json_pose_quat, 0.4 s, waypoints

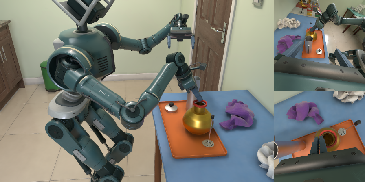R 566 -71 154, 55 7 -83, 13 -99 0, 4. L 468 201 300, 9 -89 -45, -99 -11 1, 110. Base. Camera 483 -1000 672, -18 86 -47, 98 20 -2
{"right": {"position": [0.566, -0.071, 0.154], "rotation": [0.018, -0.955, -0.063, -0.288], "gripper": 0.004}, "left": {"position": [0.468, 0.201, 0.300], "rotation": [0.351, 0.635, -0.569, 0.386], "gripper": 0.110}, "base": [0.000, 0.000, 0.000]}

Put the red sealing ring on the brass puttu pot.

{"right": {"position": [0.567, -0.071, 0.149], "gripper": 0.000}}
